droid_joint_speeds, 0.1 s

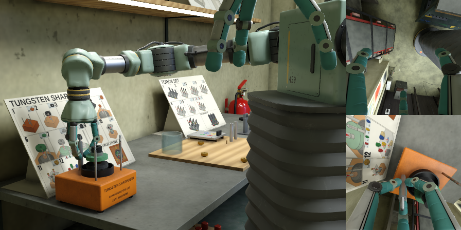R joints 81 30 -84 65 -133 108 50, 619 -236 121, 1 -1 -100, -66 75 -1, 9, tips 0 -13 146, 11 6 146, -11 5 146. L joints -11 124 28 117 -87 105 -85, 345 359 387, 0 0 -100, 0 -100 0, 142, tips 0 82 147, 71 -41 147, -71 -41 147. Torso joints 450. Base. Camera 537 852 397, -16 -97 -16, -99 16 0

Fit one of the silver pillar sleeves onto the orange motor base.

[0.00, 0.00, 0.00, 0.00, 0.00, 0.00, 0.00, 0.91, 0.000, -0.018, -0.001, 0.018, 0.006, 0.003, -0.021, 0.006, 0.001, 0.00, 0.00, 0.00, 0.00, 0.00, 0.00, 0.00, 0.00, 0.000, 0.000, 0.000, 0.000, 0.000, 0.000, 0.000, 0.000, 0.000, 0.000, 0.000, 0.000, 0.00]
